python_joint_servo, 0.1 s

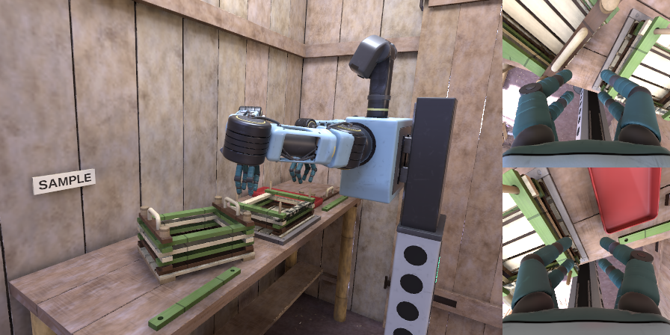R joints 95 60 -90 130 -86 92 1, 365 -184 147, -1 -1 -100, -36 -93 1, 37, tips 19 -27 131, 19 27 131, -19 27 131, -19 -27 131. L joints 100 67 -88 129 -80 97 -8, 366 226 186, 0 1 -100, 34 -94 -1, 38, tips 19 27 131, 19 -27 131, -19 -27 131, -19 27 131. Torso joints 638. Base. Camera -173 1026 437, 54 -82 -19, -83 -56 4
right.servo_j([1.652, 1.041, -1.579, 2.261, -1.500, 1.601, 0.014])
right.gripper.move(0.037)
right.move_thumb(0.019, -0.027, 0.131)
right.move_index(0.019, 0.027, 0.131)
right.move_middle(-0.019, 0.027, 0.131)
right.move_ring(-0.019, -0.027, 0.131)
left.servo_j([1.739, 1.175, -1.533, 2.255, -1.404, 1.687, -0.132])
left.gripper.move(0.038)
left.move_thumb(0.019, 0.027, 0.131)
left.move_index(0.019, -0.027, 0.131)
left.move_middle(-0.019, -0.027, 0.131)
left.move_ring(-0.019, 0.027, 0.131)
torso.move(0.638)
base.move(0.000, 0.000, 0.000)

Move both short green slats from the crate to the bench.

right.servo_j([1.637, 0.878, -1.572, 2.173, -1.510, 1.588, -0.103])
right.gripper.move(0.038)
right.move_middle(-0.019, 0.028, 0.131)
left.servo_j([1.679, 0.928, -1.555, 2.172, -1.466, 1.619, -0.176])
left.gripper.move(0.039)
